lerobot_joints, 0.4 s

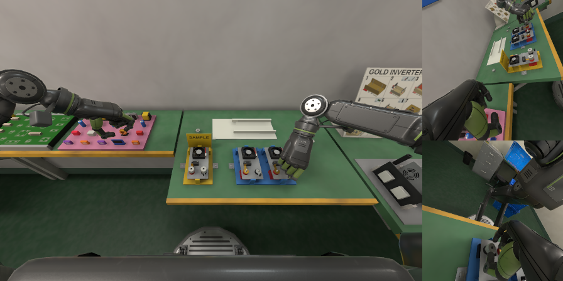R joints 97 60 -107 104 124 -94 -116, 338 -276 47, 0 0 -100, -92 40 0, 12, tips 18 28 107, 18 66 108, 6 44 74, -10 41 63, -22 40 57. L joints 81 79 -69 111 108 -68 -26, 421 303 148, 0 0 -100, -57 82 0, 15, tips 17 -26 106, 17 -68 108, 6 -44 74, -10 -40 66, -21 -39 60. Torso joints 336. Base. Head 0 50. Camera 99 0 497, 64 0 -77, 0 -100 0
{"right_j1.pos": 96.6, "right_j2.pos": 60.2, "right_j3.pos": -107.4, "right_j4.pos": 103.5, "right_j5.pos": 123.9, "right_j6.pos": -93.7, "right_j7.pos": -116.4, "right_grip.pos": 13, "right_thumb_x.pos": 17.6, "right_thumb_y.pos": 27.7, "right_thumb_z.pos": 106.8, "right_index_x.pos": 17.9, "right_index_y.pos": 66.3, "right_index_z.pos": 108.1, "right_middle_x.pos": 5.8, "right_middle_y.pos": 43.9, "right_middle_z.pos": 73.9, "right_ring_x.pos": -10.2, "right_ring_y.pos": 40.8, "right_ring_z.pos": 63.3, "right_little_x.pos": -21.8, "right_little_y.pos": 40.0, "right_little_z.pos": 57.4, "left_j1.pos": 80.6, "left_j2.pos": 79.4, "left_j3.pos": -69.2, "left_j4.pos": 110.5, "left_j5.pos": 108.0, "left_j6.pos": -67.8, "left_j7.pos": -25.7, "left_grip.pos": 15, "left_thumb_x.pos": 17.1, "left_thumb_y.pos": -26.1, "left_thumb_z.pos": 106.2, "left_index_x.pos": 17.3, "left_index_y.pos": -67.9, "left_index_z.pos": 107.6, "left_middle_x.pos": 6.4, "left_middle_y.pos": -43.5, "left_middle_z.pos": 73.7, "left_ring_x.pos": -9.8, "left_ring_y.pos": -40.4, "left_ring_z.pos": 66.3, "left_little_x.pos": -21.3, "left_little_y.pos": -39.2, "left_little_z.pos": 59.7, "t1.pos": 336.4, "forward.pos": 0.0, "left.pos": 0.0, "turn_left.pos": 0.0, "pan.pos": -0.1, "tilt.pos": 50.0}

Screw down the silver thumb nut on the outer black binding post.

{"right_j1.pos": 99.3, "right_j2.pos": 49.3, "right_j3.pos": -110.9, "right_j4.pos": 111.2, "right_j5.pos": 108.6, "right_j6.pos": -107.3, "right_j7.pos": -150.3, "right_grip.pos": 13, "right_thumb_x.pos": 17.5, "right_thumb_y.pos": 28.1, "right_thumb_z.pos": 106.9, "right_index_x.pos": 17.0, "right_index_y.pos": 66.2, "right_index_z.pos": 108.1, "right_middle_x.pos": 5.7, "right_middle_y.pos": 44.0, "right_middle_z.pos": 74.2, "right_ring_x.pos": -10.2, "right_ring_y.pos": 40.8, "right_ring_z.pos": 65.4, "right_little_x.pos": -21.9, "right_little_y.pos": 39.1, "right_little_z.pos": 58.9, "left_j1.pos": 80.7, "left_j2.pos": 79.5, "left_j3.pos": -69.1, "left_j4.pos": 110.6, "left_j5.pos": 108.1, "left_j6.pos": -67.8, "left_j7.pos": -25.7, "left_grip.pos": 16, "left_thumb_x.pos": 17.0, "left_thumb_y.pos": -26.0, "left_thumb_z.pos": 106.2, "left_index_x.pos": 17.0, "left_index_y.pos": -68.2, "left_index_z.pos": 108.1, "left_middle_x.pos": 6.4, "left_middle_y.pos": -43.6, "left_middle_z.pos": 73.6, "left_ring_x.pos": -9.8, "left_ring_y.pos": -40.5, "left_ring_z.pos": 66.3, "left_little_x.pos": -20.8, "left_little_y.pos": -39.0, "left_little_z.pos": 59.2, "t1.pos": 336.6, "forward.pos": 0.0, "left.pos": -0.1, "turn_left.pos": 0.0, "pan.pos": -0.1, "tilt.pos": 50.0}
